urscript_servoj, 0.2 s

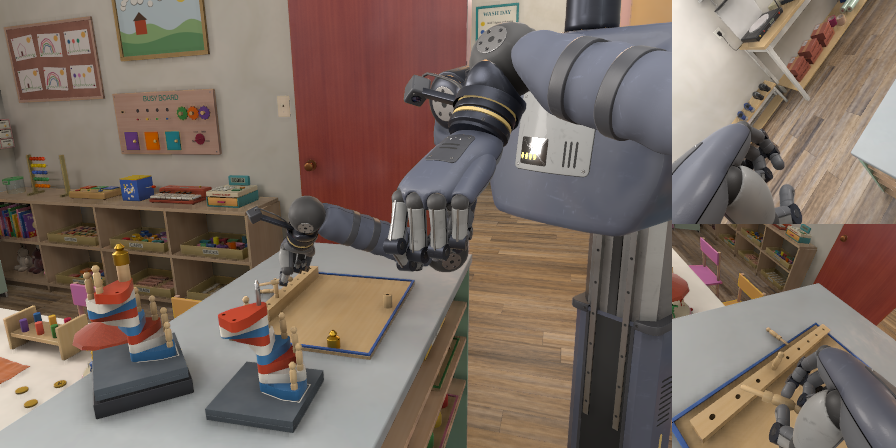R joints -9 14 26 117 -23 -103 92, 323 -530 103, 23 -13 -96, -47 -88 0, 1, tips 18 34 106, 18 56 108, 7 44 67, -10 42 60, -22 41 54. L joints 84 38 -73 131 58 -108 92, 453 114 353, 0 0 -100, -98 -18 0, 9, tips 18 -30 106, 18 -64 107, 7 -44 74, -10 -40 66, -22 -39 59. Torso joints 795. Base. Camera 782 494 541, -49 -83 -26, -85 52 -5
servoj([-0.1546, 0.2391, 0.4599, 2.0451, -0.3982, -1.7951, 1.6110]) # right
rq_move(253) # right
set_thumb([0.018, 0.034, 0.106]) # right
set_index([0.018, 0.056, 0.108]) # right
set_middle([0.007, 0.044, 0.067]) # right
set_ring([-0.010, 0.042, 0.060]) # right
set_little([-0.022, 0.041, 0.054]) # right
servoj([1.4724, 0.6624, -1.2678, 2.2799, 1.0037, -1.8916, 1.6132]) # left
rq_move(231) # left
set_thumb([0.018, -0.030, 0.106]) # left
set_index([0.018, -0.064, 0.107]) # left
set_middle([0.007, -0.044, 0.074]) # left
set_ring([-0.010, -0.040, 0.066]) # left
set_little([-0.022, -0.039, 0.059]) # left
set_torso([0.795])
set_base([0.000, 0.000, 0.0000])

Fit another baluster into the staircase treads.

servoj([-0.1632, 0.2940, 0.4728, 2.0271, -0.3102, -1.7912, 1.4907]) # right
rq_move(255) # right
set_thumb([0.018, 0.036, 0.105]) # right
set_index([0.019, 0.054, 0.107]) # right
servoj([1.4725, 0.6612, -1.2686, 2.2788, 1.0032, -1.8917, 1.6131]) # left
rq_move(230) # left
set_thumb([0.018, -0.029, 0.106]) # left
set_little([-0.021, -0.040, 0.059]) # left
set_base([0.000, 0.000, 0.0005])
